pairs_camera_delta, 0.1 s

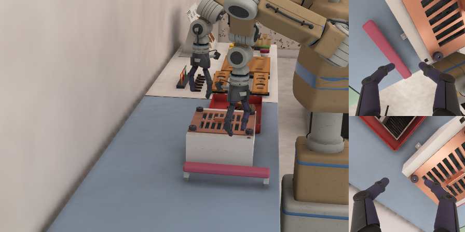R 94 -92 2004, 0 94 35, 54 29 -79, 80, tips 0 -49 146, 0 48 147. L 198 39 1712, 0 94 35, 64 -27 72, 53, tips 0 35 146, 0 -35 147. Base. Camera 1576, 0 -94 -35

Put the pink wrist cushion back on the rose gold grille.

R: position x=+1 y=-16 z=+13 rotation rx=+0.0 ry=-25.3 rz=-9.4 grip=+1 thumb thumb_x=+0 thumb_y=+0 thumb_z=+0 index index_x=+0 index_y=+1 index_z=+0 | L: position x=-23 y=+32 z=-25 rotation rx=-0.5 ry=-15.2 rz=-5.2 grip=+1 thumb thumb_x=+0 thumb_y=+0 thumb_z=+0 index index_x=+0 index_y=+0 index_z=+0 | base forward=+0 left=+0 turn_left=+0.0
